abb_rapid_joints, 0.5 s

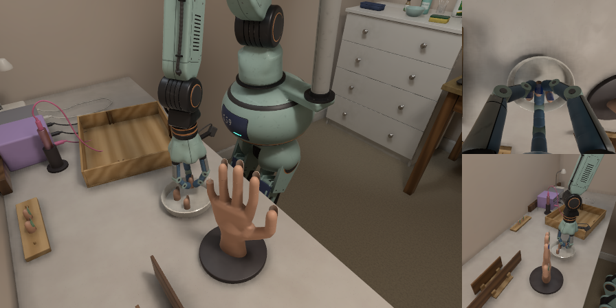R joints -26 34 123 -8 18 -41, 355 180 54, 0 0 -100, 28 96 0, 8, tips 0 -13 146, 11 6 147, -9 6 146. Torso joints 308. Base. Camera 610 724 579, -47 -66 -59, -81 58 -1
MoveAbsJ [-25.8,34.2,123.0,-7.6,17.7,-40.6], vmax, fine, tool0;
g_MoveTo 8.5;
Set_thumb [0.0,-13.3,146.3];
Set_index [11.2,6.1,146.8];
Set_middle [-9.1,5.6,146.2];
Set_torso [307.6];
Set_base [0.0,0.0,0.0];

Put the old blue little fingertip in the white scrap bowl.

MoveAbsJ [-25.7,38.7,121.9,-9.4,14.6,-38.8], vmax, fine, tool0;
g_MoveTo 6.5;
Set_thumb [0.0,-14.4,146.4];
Set_index [12.3,7.0,146.8];
Set_middle [-10.2,6.6,146.2];
Set_base [-0.1,0.0,0.0];
